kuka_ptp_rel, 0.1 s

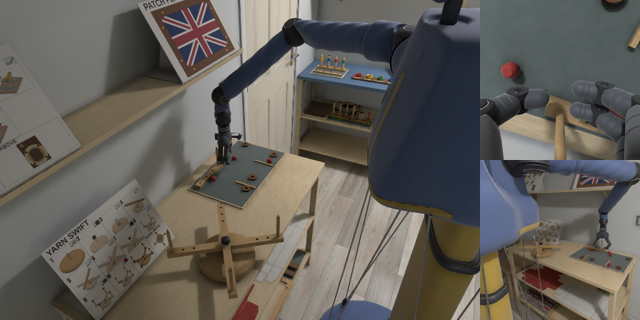R joints 85 42 -121 79 -55 2 34, 809 -408 61, -1 0 -100, -9 100 0, 26, tips 0 -25 159, 15 23 160, -15 23 160. Torso joints 943. Base. Camera 282 994 1112, 25 -78 -58, -96 -28 -4

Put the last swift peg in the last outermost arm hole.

PTP_REL {A1 -0.15, A2 -0.48, A3 0.08, A4 -0.82, A5 -0.03, A6 0.34, A7 -0.20}
